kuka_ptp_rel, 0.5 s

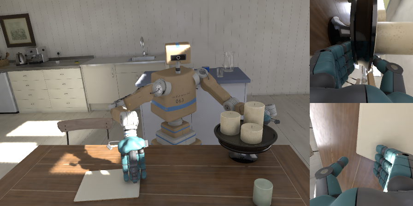R joints 26 84 70 -111 72 17, 587 -763 68, 46 -27 -85, -74 41 -53, 84, tips 0 -56 180, 43 54 183, 14 54 183, -14 54 183, -43 54 183. L joints 61 12 55 98 -79 108, 709 -69 117, 3 -100 -5, 2 -5 100, 46, tips 0 35 178, 43 -36 184, 14 -36 184, -14 -36 184, -43 -36 184. Torso joints 275. Camera 1375 -1186 736, -76 55 -34, 61 79 -7

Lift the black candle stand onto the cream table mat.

R: PTP_REL {A1 6.61, A2 -6.77, A3 3.91, A4 -9.50, A5 6.12, A6 4.87}
R: GRIP(84.3)
L: PTP_REL {A1 -0.09, A2 -0.06, A3 0.27, A4 -0.11, A5 0.07, A6 0.16}
L: GRIP(31.3)
